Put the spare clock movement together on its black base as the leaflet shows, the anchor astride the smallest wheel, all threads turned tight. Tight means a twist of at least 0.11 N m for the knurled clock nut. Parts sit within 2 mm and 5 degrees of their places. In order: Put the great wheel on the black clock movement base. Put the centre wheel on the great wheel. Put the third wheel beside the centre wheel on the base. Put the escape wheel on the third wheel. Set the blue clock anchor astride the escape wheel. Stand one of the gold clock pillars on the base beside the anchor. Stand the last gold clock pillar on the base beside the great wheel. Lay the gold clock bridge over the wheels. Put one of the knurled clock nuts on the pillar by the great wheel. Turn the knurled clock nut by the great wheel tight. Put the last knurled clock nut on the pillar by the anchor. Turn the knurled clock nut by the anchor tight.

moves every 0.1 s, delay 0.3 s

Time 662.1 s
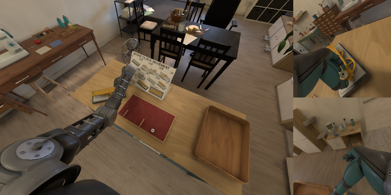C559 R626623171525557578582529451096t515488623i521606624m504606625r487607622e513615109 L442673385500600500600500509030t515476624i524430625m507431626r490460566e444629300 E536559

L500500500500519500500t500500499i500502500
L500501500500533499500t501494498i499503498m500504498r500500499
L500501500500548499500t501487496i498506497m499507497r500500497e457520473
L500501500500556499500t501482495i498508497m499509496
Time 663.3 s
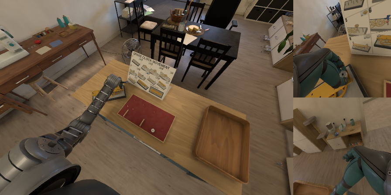C559 R626624171525557578582530451096t515488623i521606624m504606625r487607622e513615109 L442673386499600499513499401017t516470624i523437625m505437625r490460560e405637281 E536559

L500501500500550499500r500499499
L500501500500551499500
L500501500499552499500
L500501501499553499500t500484495r499499499
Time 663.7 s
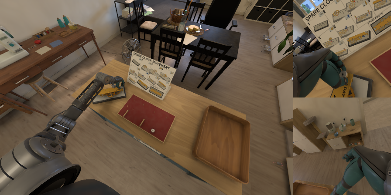C559 R626624171525557578582530451096t515488623i521606624m504606625r487607622e513615109 L442673386499600500440499420017t515470624i523437625m505437625r490459557e390626286 E536559

L501501501500554500500
L501500501500549500500
L501500501500530500500
L501500500
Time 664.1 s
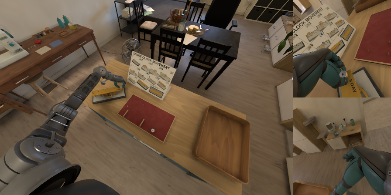C559 R626624171525557578582529451096t515488623i521606624m504606625r487607622e513615109 L442673386500600500402500479017t515470624i523437625m505437625r490457556e395618299 E536559

hold
Lt497484495i499508498
L501500500499498500500t498489497i500505499m500505499
L501500500499491500500t500498500i500501500m500501500
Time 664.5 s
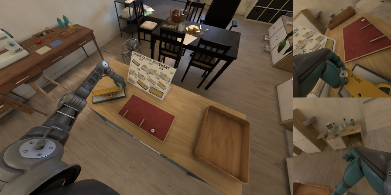C559 R626624171525557578582529451096t515488623i521606624m504606625r487607622e513615109 L442673386500600500403500524017t516470624i523437625m506438625r489457556e405613309 E536559

L501500500500481500500t501501500i500498500m500499500e486513484
L500501500500466500500t501503500i499496500m500497500
L500502499500454500500t500505500i499494500m500494500r500501501
L499501499500449500500t500504500i500494500m500494500r500501505
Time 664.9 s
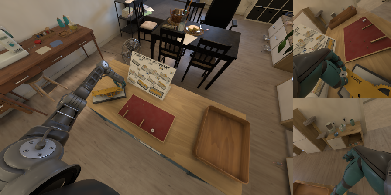C559 R626624171525557578582529451096t515488623i521606624m504606625r487607622e513615109 L442673386500600499402500520018t515471624i524437625m506437626r489457556e404613308 E536559

L500500499500449500500
L500499500501450500500m501498500r501501505
L501499500501451500500r501501505e494515475
L501500500500451500500r500501504
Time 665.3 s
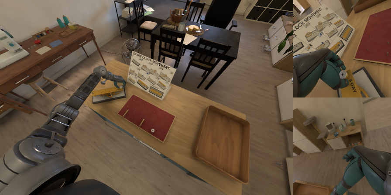C559 R626623171525557578582529451096t515488623i521606624m504606625r487607622e513615109 L442673386499600499407499463029t516476624i523431625m506431625r489458557e393620295 E536559

L502500500500451499500r500501503
L501500501500449500500
L501500501500448501500
L501500501500447501500
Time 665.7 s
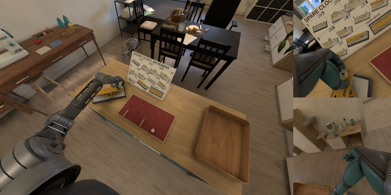C559 R626624171525557578582529451096t515488623i521606624m504606625r487607622e513615109 L442673386500600499452499412032t515477624i524429625m506430625r490459564e390626285 E536559

L502500500500447501500
L501500500500447501500
L501500500499447501500
L501500500499447501500
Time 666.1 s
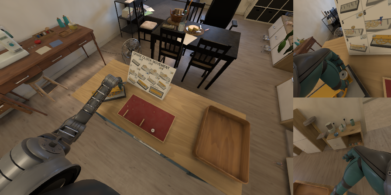C559 R626623171526557578582529451096t515488623i521606624m504606625r487607622e513615109 L442673386501600500522500402032t515477624i524429625m507429625r490460566e404636282 E536559

L502500500499447501500
L502500500499447501500
L502500500499448501500
L502500499498464501500
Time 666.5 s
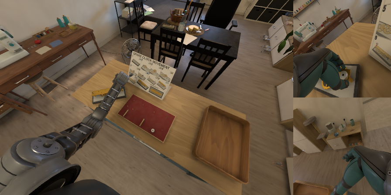C559 R626623171526557578582529451096t515488623i521606624m504606625r487607622e513615109 L442673386501600501583499444033t515477624i524429625m507429625r490460566e425638288 E536559

L502499499498484501500
L500500498
L500500499500500500500
hold
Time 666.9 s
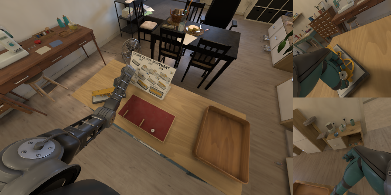C559 R626623172525557578582529451096t515488623i521606624m504606625r487607622e513615109 L442673386500600501600500507033t515477624i524429625m507429625r490460566e442630299 E536559

Lt500496500i500504500m500504500
L500500500500501500500t500495500i500505500m500505500
L500500500500503500500t500495500i500505500m500505500
L500500500500505500500t500495500i500505500m500505500
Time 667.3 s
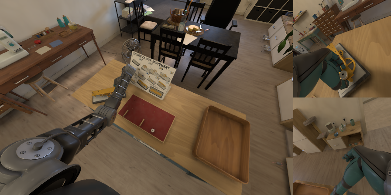C559 R626623171525557578582529451096t515488623i521606624m504606625r487607622e513615109 L442673386500600500599500510033t515477624i524429625m507429625r490460566e443629300 E536559

L500500500500507500500t499496500i500505500m500506500
L500501500500511500500t499500500i500503500m500500499
L500501500500516500500t500494498i499502499m500503498e484510491
L500501500500530500500t501487496i499505498m499506497r500500497
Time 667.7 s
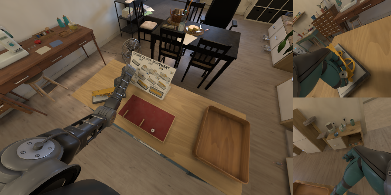C559 R626623171525557578582529451096t515488623i521606624m504606625r487607622e513615109 L442673386500600500600500506022t516472625i524435626m507435626r490460566e442630299 E536559

L500501499500546500500t501482494i499507497m499509497
L499500499500555500500i499507498r500500497
L499500499500558499500i499507498m500509497r500500497
L499500500500558499500e442501477
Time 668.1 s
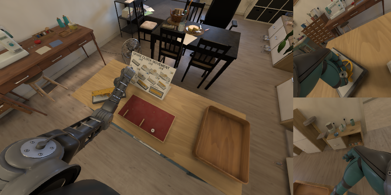C559 R626623171525557578582529451096t515488623i521606624m504606625r487607622e513615109 L442673386500600500598500481019t516470624i523437625m506436625r490460565e436634295 E536559

L499500500500558500500r500500497
L499500500500558500500
L498501500500558499500t499485495r500499497
L498501500500555498500
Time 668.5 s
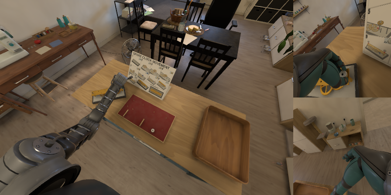C559 R626623171525557578582529452096t515488623i521606624m504606625r487607622e513615109 L442673386500600500555500417017t517469624i524437625m506436625r490460561e415638284 E536559

L498500500500552498500
L498501500500550499500r500499499
L498501501500549499500
L499501501499549499500
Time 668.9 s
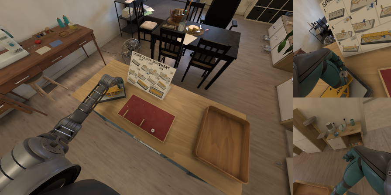C559 R626624171525557578582529451096t515488623i521606624m504606625r487607622e513615109 L442673386499600500478500403017t517470624i524438625m506436625r490459557e394631282 E536559

L499501501499549499500t499484495r500499499
L499501501500550499500
L499501501500552499500
L500501502499553500500
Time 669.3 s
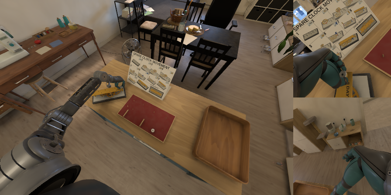C559 R626624171525557578582529451096t515488623i521606624m504606625r487607622e513615109 L442673386499600500420499440017t516470624i524438625m506436625r490458556e388620291 E536559

L500500502499540500500
L501499501500519500500
hold
hold
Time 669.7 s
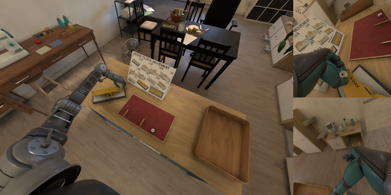C559 R626624171525557578582529451096t515488623i521606624m504606625r487607622e513615109 L442673386500600500400500508017t516470624i524438625m506437625r490457556e400615305 E536559

L501500501499500500500t497487496i499506498m500506497
Lt497485496m500507497
L501500500500498500500t498490498i499504499m500505499
L500500500500491500500t500497499i500501500m500501500
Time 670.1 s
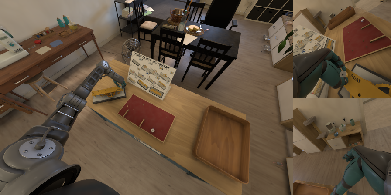C559 R626624171525557578582529451096t515488623i521606624m504606625r487607622e513615109 L442673386500600500403500524018t516470624i524437625m506437625r490457556e405612309 E536559

L500500500500480500500t501501500i500498500m500498500e484512484
L500501500500465500500t501503500i500496500m500497500
L500501500500454500500t500505500i500494500m500494500r500500501
L499501499500449500500t499505500i500494500r500501505
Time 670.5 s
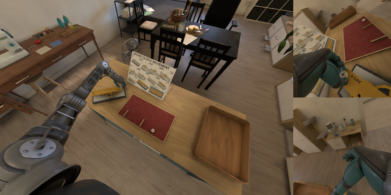C559 R626624171525557578582529451096t515488623i521606624m504606625r487607622e513615109 L442673386500600500402500520019t516471624i524437625m506436625r490457556e404613308 E536559

L501500499500449500500t499503500r500503506e477515465
L501499500500450499500r500502507e492523467
L501499500500450499500r500501505
L501500500500448500500r500500504e513525476
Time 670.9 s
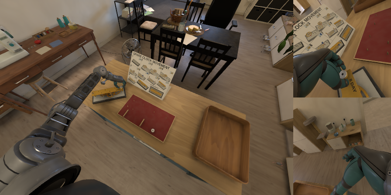C559 R626624171525557578582529451096t515488623i521606624m504606625r487607622e513615109 L442673386499600500407499463030t516476624i524431625m506431625r490458557e392619295 E536559

L501500501501447501500
L501500501501447501500
L501500501500447501500
L501500501500447500500
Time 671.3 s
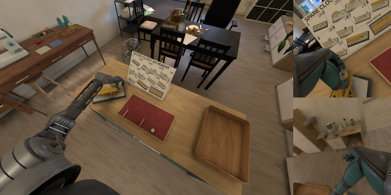C559 R626623171525557578582529451096t515488623i521606624m504606625r487607622e513615109 L442673386500600499454499411032t515477624i524429625m506430625r490460565e391628284 E536559

L501500501500447501500
L501500500499447501500
L502500500499447501500
L502500500499447501500e551492526
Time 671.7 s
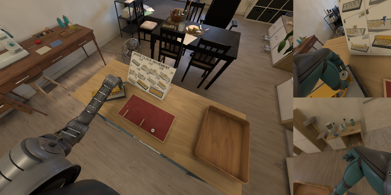C559 R626624171525557578582529451096t515488623i521606624m504606625r487607622e513615109 L442673386501600500526500403032t515477624i524429625m506430625r490460566e407638281 E536559

L502500500499447501500
L501500500499447501500
L501499499498451501500
L502499499498468501500
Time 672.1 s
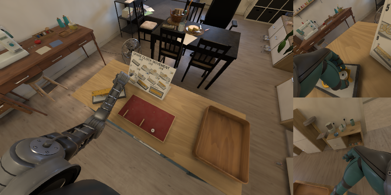C559 R626624171526557578582529451096t515488623i521606624m504606625r487607622e513615109 L442673386501600501585499447032t515477624i524429625m506430625r490460566e428638288 E536559

L501499499499487501500
hold
hold
L501500501499502500500t500495500i500504500m500505500
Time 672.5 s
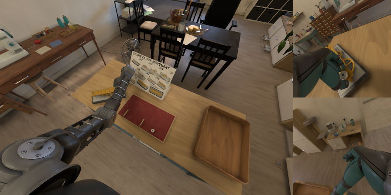C559 R626623172525557578582529451096t515488623i521606624m504606625r487607622e513615109 L442673386501600500600499508032t515477624i524429625m506430625r490460566e443630299 E536559

L501500501500504500500
L501500500500505500500t500495500i500504500m500505500
L500500499500507500500t499496500i500504500m500505500
L500500500500512500500t499496500i500504500m500505500
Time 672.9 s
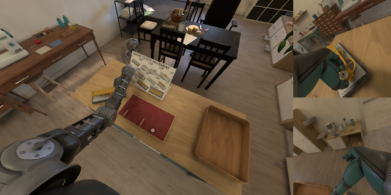C559 R626623171525557578582529451096t515488623i521606624m504606625r487607622e513615109 L442673385500600500600500509030t515476624i524430625m506431625r490460566e444629300 E536559

L500500500500519500500t500501500i500504500m500500499
L500501500500534500500t500498499i499500500m500502499e471517480
L500501500500548499500t501492498i499502499m500505498r500500499
L500501499500556500500t501487496i499505498m500508497r500500497
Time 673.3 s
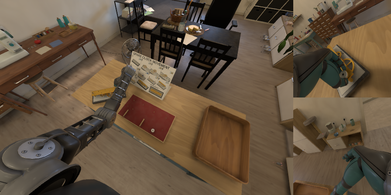C559 R626623171525557578582529451096t515488623i521606624m504606625r487607622e513615109 L442673385500600500600500499021t515472625i524435625m506436626r490460566e442631297 E536559

L500500499500558500500t500486496i499506498m500508497
L500500500500558499500t499485496i499506498m500508497r500500497e443502478
L500500500500558499500t499484495i499507498m500509497r500500497
L500500500500558499500
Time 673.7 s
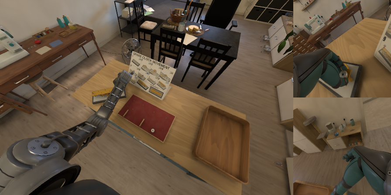C559 R626624171525557578582529451096t515488623i521606624m504606625r487607622e513615109 L442673386500600500581500442019t516470624i523436625m506437625r490460565e427639287 E536559

L500500500500557499500r500500497
L500500500500555498500
L499501500500554498500r500499497
L499501500500552498500
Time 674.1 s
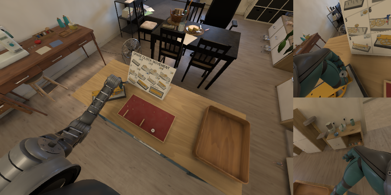C559 R626624171525557578582530452096t515488623i521606624m504606625r487607622e513615109 L442673386499600499513499401018t516470624i524437625m506436625r490460561e405637281 E536559

L500501500500551499500
L500501500499551499500r500499499
L500501500499552499500
L501501500500553499500
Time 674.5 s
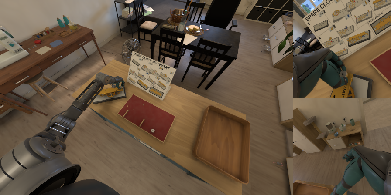C559 R626624171525557578582530452096t515488623i521606624m504606625r487607622e513615109 L442673386499600500440500420018t515470624i524437625m506436625r490459558e390626286 E536559

L501501500500554500500r500499499
L501500501500548500500
L501500500500530500500
L501500500
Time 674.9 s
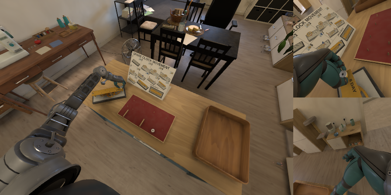C559 R626624171525557578582529451096t515488623i521606624m504606625r487607622e513615109 L442673386500600500402500480018t516470624i524437625m506437625r490458557e395618299 E536559

hold
hold
L501500500499492500500t499489497i499504499m500506498
L501500499500483500500t500498500i500501500m500501500e487513486
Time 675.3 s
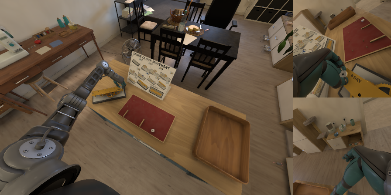C559 R626624171525557578582529451096t515488623i521606624m504606625r487607622e513615109 L442673386501600500403500525017t517470624i524437625m506437625r490457556e405613309 E536559

L500500499500468500500t500501500i500498500m500498500
L500501499500455500500t500503500i500496500m500496500
L499501499500449500500t500504500i500494500m500493500r500500501
L500500499500449500500t500504500m500493500r500502505
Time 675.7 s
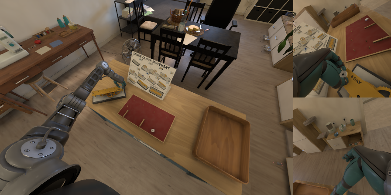C559 R626624171525557578582529451096t515488623i521606624m504606625r487607622e513615109 L442673386500600500401500514019t516471624i524437625m506437626r490457556e403615307 E536559

L500499500500451500500t499503500m500496500r500501505
L501499500500452500500m500499500r500501505e492514474
L501500500501451500500r500501505
L502500500501450500500i500499501r500501504
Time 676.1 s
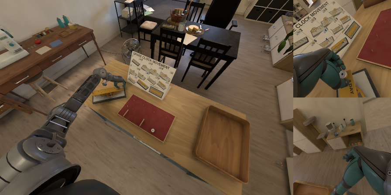C559 R626623171525557578582529451096t515488623i521606624m504606625r487607622e513615109 L442673386499600499413499450030t516476624i524431625m506430626r490458558e391621292 E536559

L501500501500449500500r500501503
L501499501500448500500
L501500501500447500500
L501500500500447501500
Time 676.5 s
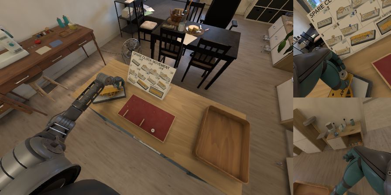C559 R626623171525557578582529451096t515488623i521606624m504606625r487607622e513615109 L442673385500600500465499406032t515477624i524430625m506429626r490459564e391628283 E536559

L501500500499447501500
L502500500499447501500
L502500500499447501500
L501501500499447501500
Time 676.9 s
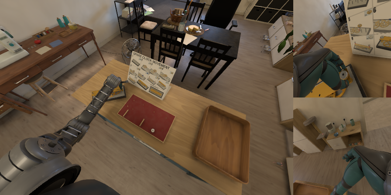C559 R626623171526557578582529451096t515488623i521606624m504606625r487607622e513615109 L442673386501600500537500407032t515477624i524429626m506429626r490460566e408637282 E536559

L501500500499447501500
L501500500499447501500
L502499499499460501500
L502500499498480501500
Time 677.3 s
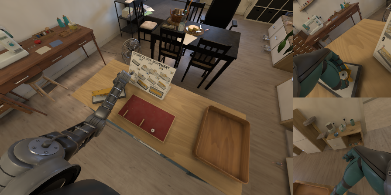C559 R626623171526557578582529451096t515488623i521606624m504606625r487607622e513615109 L442673386501600501590499457032t515477624i524429626m506429626r490460566e429637290 E536559

hold
hold
L501499500500501500500t500499500i500503500m500502500
L501499501500502500500t500495500i500507500m500506500
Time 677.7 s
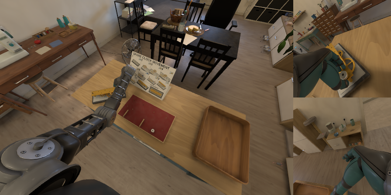C559 R626623172525557578582529451096t515488623i521606624m504606625r487607622e513615109 L442673385500600500599500510032t515477624i524429626m506429626r490460566e443629300 E536559

L500499500500504500500
L500499500500505500500t500495500i500507500m500506500
L500500500500507500500t499496500i500502499m500506500
L501500500500512500500t499501500m500503500
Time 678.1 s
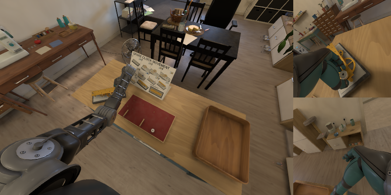C559 R626623171525557578582529451096t515488623i521606624m504606625r487607622e513615109 L442673385500600500600500509028t515475624i524433626m506431626r490460566e443629300 E536559

L501500500500519500500t500491498i499507498m500505498r500500499e482511489
L500501500500534499500t502482494i498511497m499508495r500500497
L500501501500548499500t501484495m499508496
L500500500500556500500t502483494i498511497m500508496r500500497
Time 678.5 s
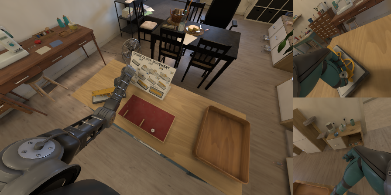C559 R626623171525557578582529451096t515488623i521606624m504606625r487607622e513615109 L442673385500600500600500498021t515472625i524436625m506436626r490460566e441631298 E536559

L500500500500557500500t502480493i498512496m500509496r500500497
L500500500500558499500t502478492i498513496m500510496e442500478
L500500500500558499500t502475491i498514495m500511495r500500497
L500501500500558499500
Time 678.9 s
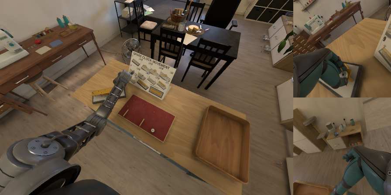C559 R626623171525557578582529451096t515488623i521606624m504606625r487607622e513615109 L442673386500600500581500442017t515470624i524438625m506437625r490460563e425638288 E536559

L500501500500557499500t503476491r500499497
L500501499500554499500
L499501499500551499500
L499501500499550499500r500499499
